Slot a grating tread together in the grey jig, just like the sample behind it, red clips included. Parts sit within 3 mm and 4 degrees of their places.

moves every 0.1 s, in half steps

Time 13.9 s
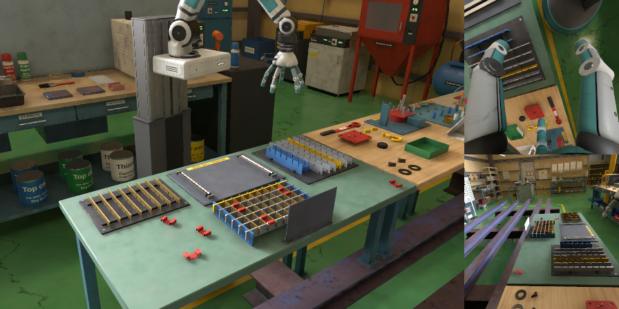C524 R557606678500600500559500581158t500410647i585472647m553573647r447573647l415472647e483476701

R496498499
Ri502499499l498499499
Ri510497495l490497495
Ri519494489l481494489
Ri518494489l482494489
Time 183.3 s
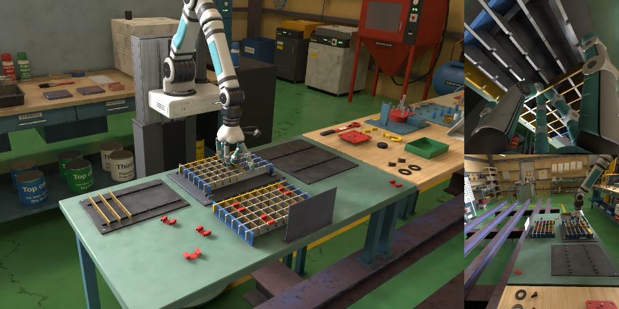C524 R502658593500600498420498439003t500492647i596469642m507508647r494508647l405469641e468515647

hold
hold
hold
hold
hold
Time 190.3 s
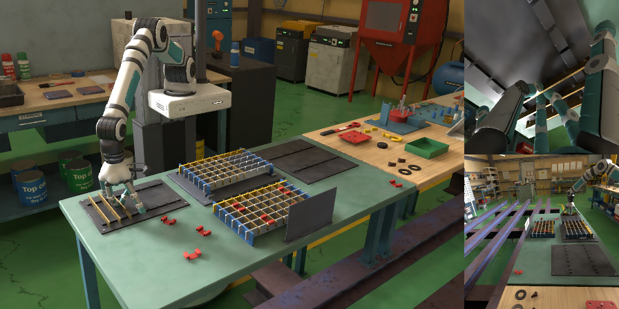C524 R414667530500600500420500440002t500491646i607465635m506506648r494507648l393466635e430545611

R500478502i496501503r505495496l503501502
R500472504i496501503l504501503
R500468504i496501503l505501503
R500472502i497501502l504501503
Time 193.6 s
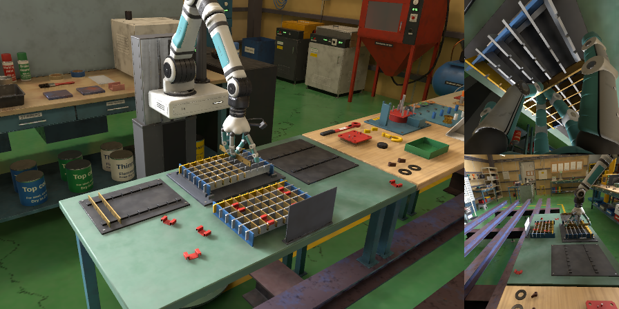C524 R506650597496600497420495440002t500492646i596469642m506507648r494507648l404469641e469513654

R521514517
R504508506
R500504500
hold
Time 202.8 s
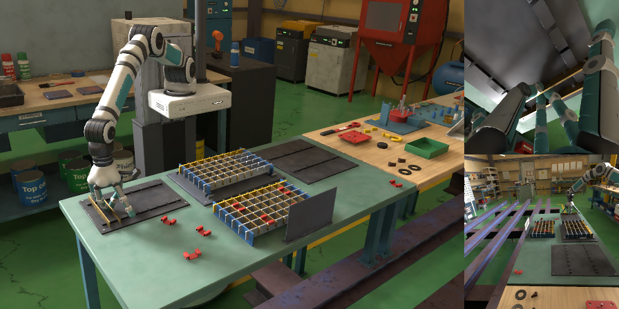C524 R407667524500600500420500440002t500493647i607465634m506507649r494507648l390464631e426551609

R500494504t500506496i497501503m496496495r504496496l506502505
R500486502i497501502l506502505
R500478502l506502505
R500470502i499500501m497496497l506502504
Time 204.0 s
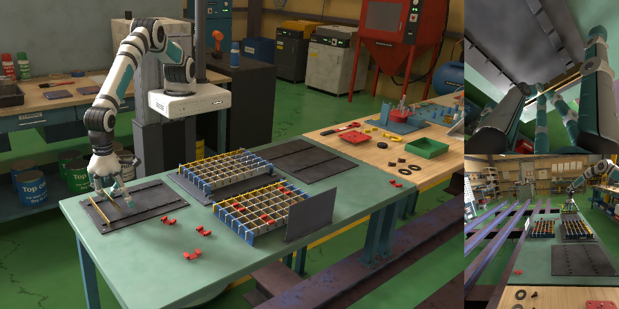C524 R408658525500600500420500440003t500493647i602466638m507508648r494508647l405469642e427545612

R552462540
R574466555
R587472565498500502500
R589478567
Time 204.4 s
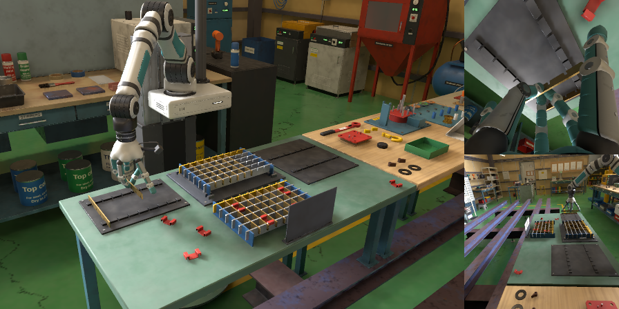C524 R425651537499600499420498440003t500493647i602466638m507508648r494508647l405469642e435532620

R589482567
R589486567
R589488567500500502500
R589490567
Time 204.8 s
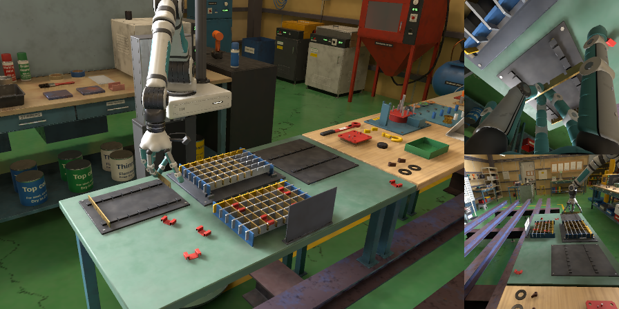C524 R444649551497600498420497440003t500493647i602466638m507508648r494508647l405469642e444522630

R589490567
R589492567
R589494567500500500500
R589496567
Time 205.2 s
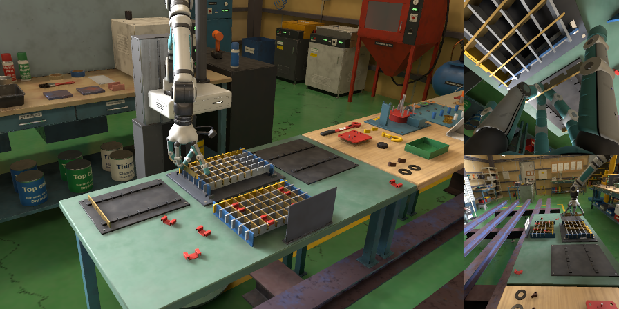C524 R462648564497600498420496440003t500493647i602466638m507508648r494508647l405469642e451516640

R589496567500498500500
R587498567
R587498565500500500500
R589500565
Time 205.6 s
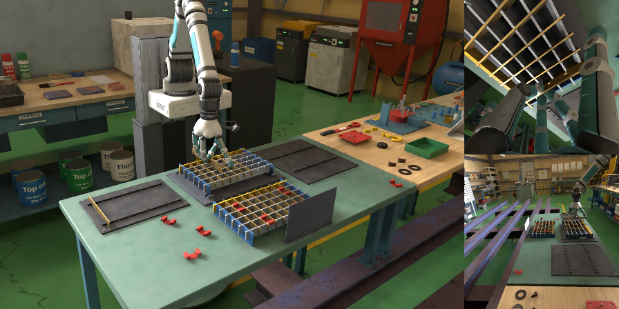C524 R484647580496600497420495440003t500493647i602466638m507508648r494508647l405469642e458513648

R589502567500500500500
R587502567
R587504565500500500500
R587506565500500500500
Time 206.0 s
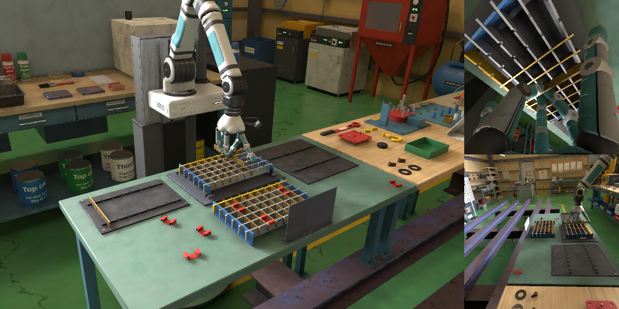C524 R501648593495600497420494440003t500493647i602466638m507508648r494508647l405469642e465512653

R584512563500500500500
R574516555
R550516538
R523514519
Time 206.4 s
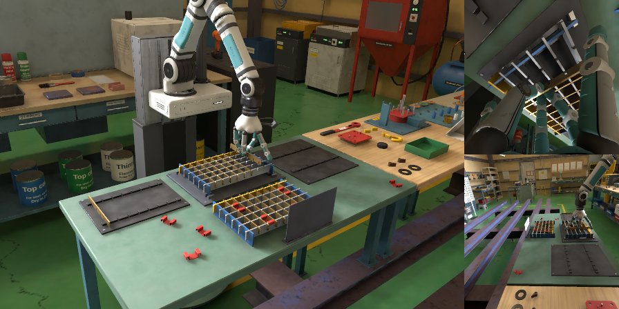C524 R518652605494600496420493440003t500493647i602466638m507508648r494508647l405469642e473513655

R506508506
R498504500
hold
R498500500500500500500
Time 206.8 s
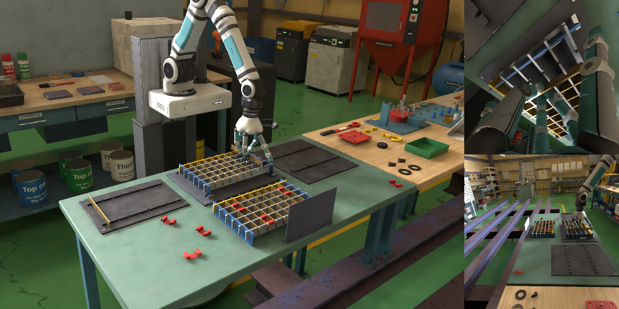C524 R518654605495600497420494440003t500493647i602466638m507508648r494508647l405469642e474514655

R498500500
hold
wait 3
R496498498
R494498498
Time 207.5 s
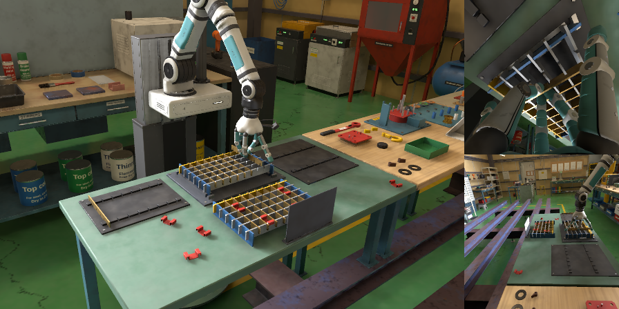C524 R518654605494600497420493440003t500493647i602466638m507508648r494508647l405469642e474514655

hold
hold
hold
R494502498502500498500
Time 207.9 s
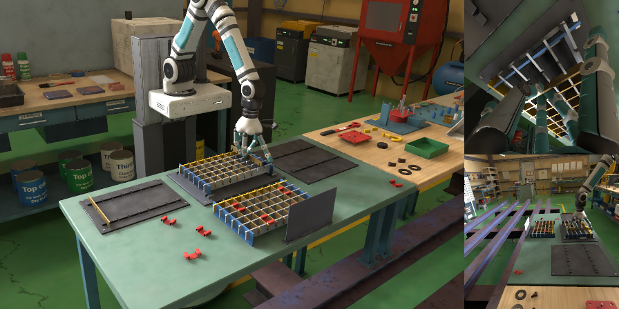C524 R518654605495600497420494440003t500493647i602466638m507508648r494508647l405469642e474514655

R492506496502500496500
R490510494502500496500
R490510494
R490510496
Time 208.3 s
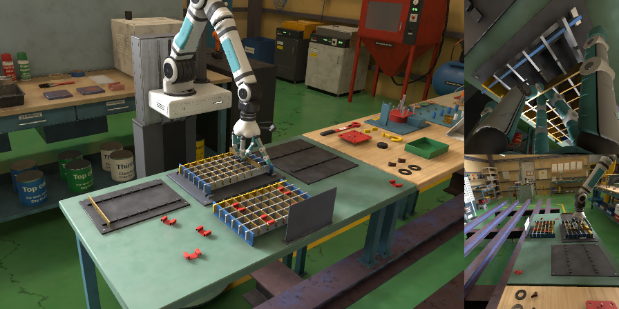C524 R516656604497600498420496440003t500493647i602466638m507508648r494508647l405469642e474515653

R492508496
R494506496
R494506498m497496498r504494496
R496504500
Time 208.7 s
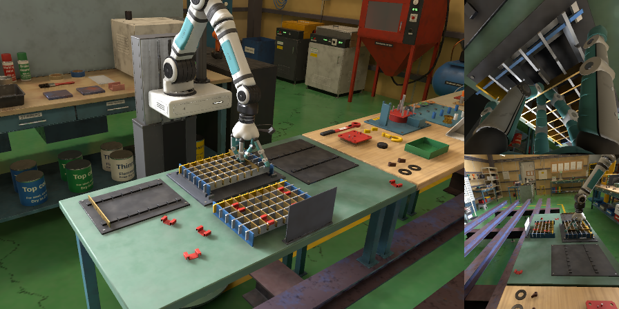C524 R515658603497600498420496440003t500493647i602466638m507508648r494508647l405469642e475516651

R496502500
Rm495495496r504495496
hold
hold
R498500500t500503498m498497498r502498498
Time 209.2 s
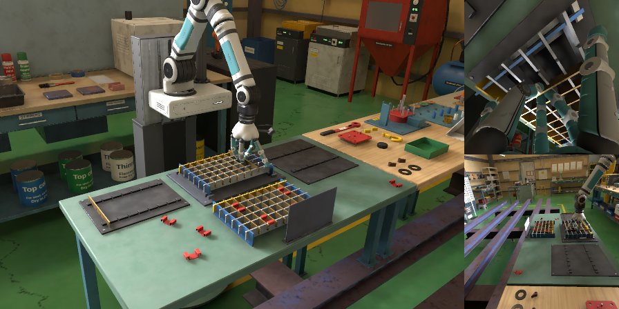C524 R515659603497600498420496440002t500493647i602466638m506508648r494508647l405469642e475516651

R498498500t500499500i501500500m500500501r500500501
Rm501500500r500501500
Rm501501500
Rt500500499i500499500r499501500
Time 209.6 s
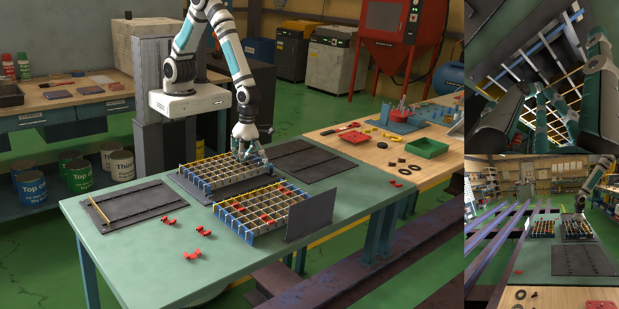C524 R515659603496600498420496440005t500491647i602467638m507509648r493509647l405469642e475516651

Rt500499500i499500501m501502500r499501500
Rt500495500i500500501m504505500r497504500l499500499
Rt500494500i505499496m504505500r498504500l491497494
Rm504505500l487496491
